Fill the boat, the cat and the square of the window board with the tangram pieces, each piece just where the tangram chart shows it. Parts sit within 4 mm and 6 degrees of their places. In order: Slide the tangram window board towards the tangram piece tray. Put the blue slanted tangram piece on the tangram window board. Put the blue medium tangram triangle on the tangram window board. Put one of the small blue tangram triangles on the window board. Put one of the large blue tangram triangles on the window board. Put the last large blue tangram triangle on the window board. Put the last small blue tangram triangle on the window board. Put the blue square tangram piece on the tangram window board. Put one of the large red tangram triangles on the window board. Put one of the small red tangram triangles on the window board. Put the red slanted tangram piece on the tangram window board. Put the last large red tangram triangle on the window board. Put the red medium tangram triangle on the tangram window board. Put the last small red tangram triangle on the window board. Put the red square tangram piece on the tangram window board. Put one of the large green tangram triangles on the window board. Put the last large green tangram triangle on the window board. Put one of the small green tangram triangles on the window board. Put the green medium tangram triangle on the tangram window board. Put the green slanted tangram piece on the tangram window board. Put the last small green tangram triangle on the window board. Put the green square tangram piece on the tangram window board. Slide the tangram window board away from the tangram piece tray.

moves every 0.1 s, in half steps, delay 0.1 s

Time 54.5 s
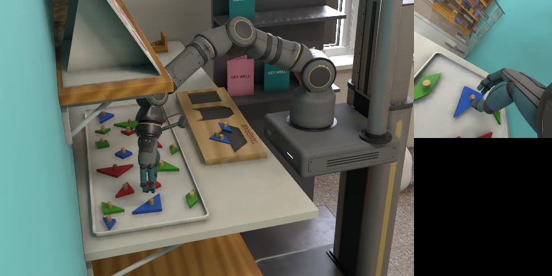C527 R463670529501600502484502401022t513522604i520557605m505557605e518604609

R497508493498496501500
hold
hold
hold
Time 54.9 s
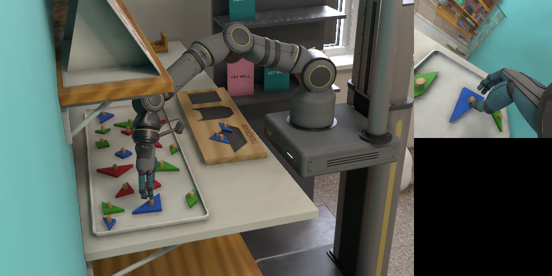C527 R463673527500600501488501401022t513522604i520557605m505557605e517607607

hold
hold
hold
R501498502
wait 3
R500512504t500504500i500496500m500496500
R501524506
R501534506t500504500i500496500m500496500
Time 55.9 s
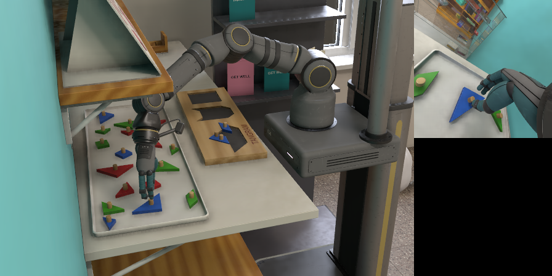C527 R463674528500600500488500401017t513524604i520554605m505554605e516607608

R502532504t500503500i500496500m500496500
R501524502t500503500i500496500m500496500
R501514502498500501500t500503500i500495500m500496500
Rt500503500i500495500m500495500
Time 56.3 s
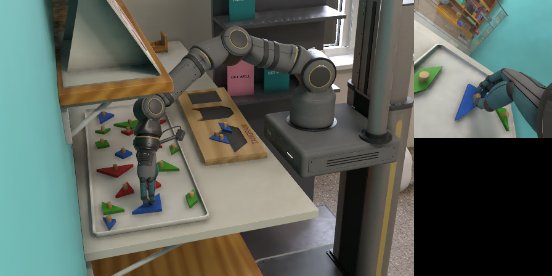C527 R463678528500600500488500401009t513527604i520549605m505550605e516609608

Rt500503500i500495500m500495500
Rt500499500i500495500m500499500
Rt500501500i500500499
hold
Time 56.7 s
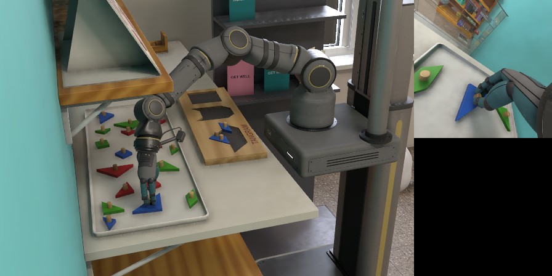C527 R463679528500600500488500401007t513527604i520546606m506547605e516609608

hold
hold
R500484500
R501470502t500502499i500499500
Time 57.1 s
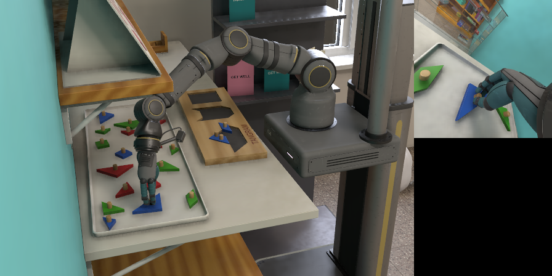C527 R463678528500600500488500401007t513528605i520547605m506548605e516609608

R507452510500498500500m500499499
R517444525500494500500
R538446555499484498500
R560452587499474498500m500499500
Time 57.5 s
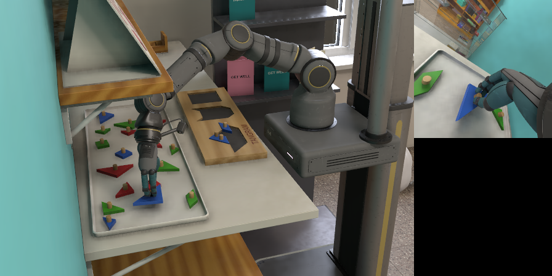C527 R464672530500600500489500401007t513528604i520547605m506548605e517606610

R584466619499462498500
R604478641502456499500
R615488655502450499500
R620494660502448499500
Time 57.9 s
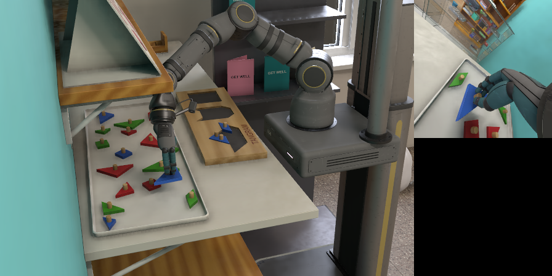C527 R478667550499600500511500401007t513528604i520547605m506548605e523594630

R621498662501448497500e573468627
R621500663501448497500e582474618
R621502663501448497500
R620504660501448497500
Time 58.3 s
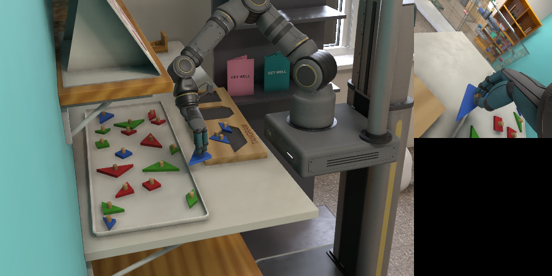C527 R496666575499600500537500407007t513528604i520547605m506548605e535588649

R613508650501450497500
R602512637501454497500
R584514613501462497500
R564514587501472497500
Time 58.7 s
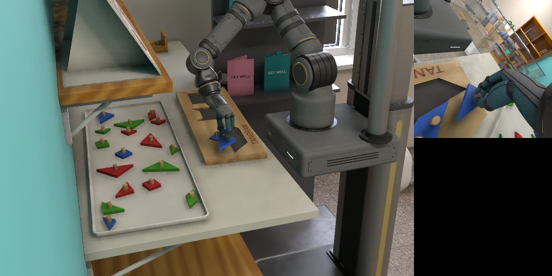C527 R512668596499600500558500418007t513528604i520547605m506548605e549587660

R542512555501482497500
R525508533501488497500
hold
hold
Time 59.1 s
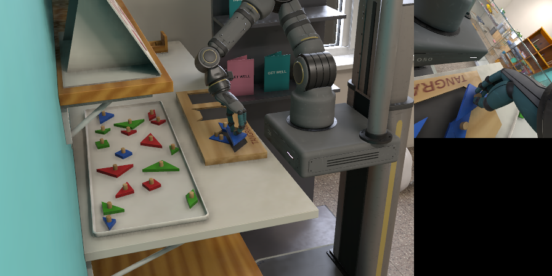C527 R518670603500600500564500423007t513528604i520547605m506548605e554587663

hold
hold
R498500501
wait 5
R497500499
hold
hold
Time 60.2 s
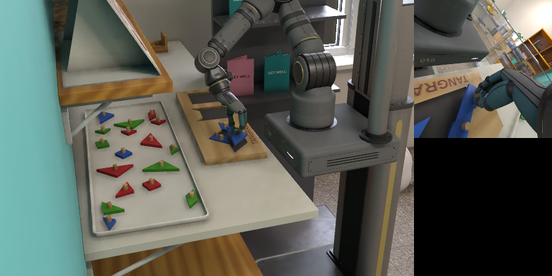C527 R518670604500600500565500424007t513528604i520547605m506548605e554587663

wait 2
R499504498496500497500
R499510498494498496500
R499518498494498496500
R499522498
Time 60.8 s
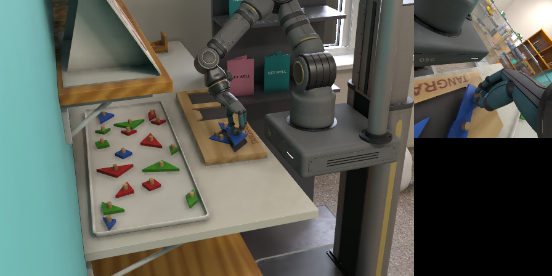C527 R518670603501600499565498424007t513528604i520547605m506548605e553588663

R499524498
R499520498
R500518500
R500514500
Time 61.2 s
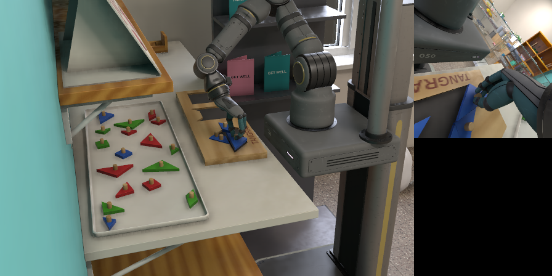C527 R518674603502600497565496425007t513528604i520547605m506548605e550590664

R499510498
R498506496
R497504495500502500500
R499502494
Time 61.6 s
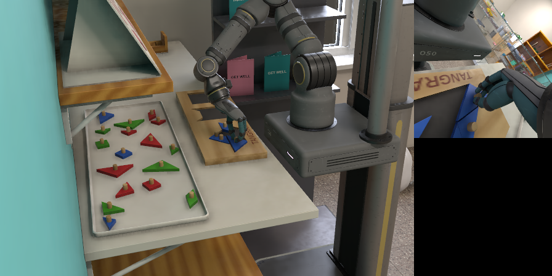C527 R518676603502600497565496425007t513528604i520547605m506548605e549590664

hold
hold
hold
hold
